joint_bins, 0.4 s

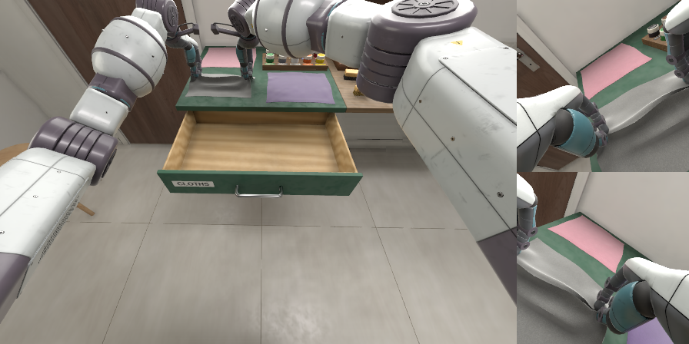R joints 129 5 -100 46 -108 59 -130, 1050 65 852, -1 0 -100, 100 -1 -1, 0, tips 22 56 151, 33 70 154, 6 69 153. L joints 103 23 -35 58 36 -77 14, 1045 273 852, -2 0 -100, -100 1 2, 0, tips 23 -65 149, 30 -81 153, 6 -74 152. Torso joints 281. Base. Camera 253 1 1223, 62 1 -79, 2 -100 0

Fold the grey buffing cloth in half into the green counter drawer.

130 129 129 129 129 130 128 0 128 128 128 128 128 128 128 128 128 130 128 129 128 128 125 128 0 128 128 128 128 128 128 128 128 128 128 128 128 128
